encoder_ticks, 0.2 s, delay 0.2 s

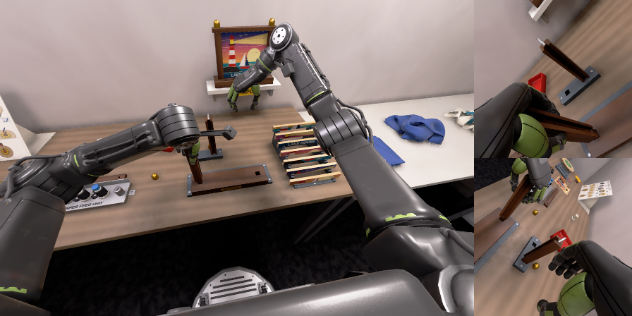R joints 83 15 -39 48 80 -98 -66, 619 -120 248, 14 0 -99, -3 100 0, 48, tips 15 16 124, 21 78 125, 4 78 125, -12 79 122, -28 81 110. L joints 77 25 -70 117 45 -111 73, 465 74 179, 1 16 -99, -100 -2 -2, 23, tips 15 -27 124, 21 -65 125, 4 -66 125, -12 -61 122, -28 -63 110. Torso joints 435. Base. Camera 103 -12 553, 66 -10 -74, -15 -99 0
2988,2221,1610,2591,2961,938,1297,48,15,16,124,21,78,125,4,78,125,-12,79,122,-28,81,110,2928,2332,1247,3378,2555,784,2878,23,15,-27,124,21,-65,125,4,-66,125,-12,-61,122,-28,-63,110,435,0,0,2048

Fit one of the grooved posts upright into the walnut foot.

2989,2221,1610,2590,2961,937,1297,48,15,16,124,21,79,126,4,79,125,-12,79,122,-27,81,110,2944,2340,1219,3380,2565,803,2897,9,16,-40,121,21,-58,123,4,-62,124,-12,-62,122,-28,-63,110,435,0,0,2048
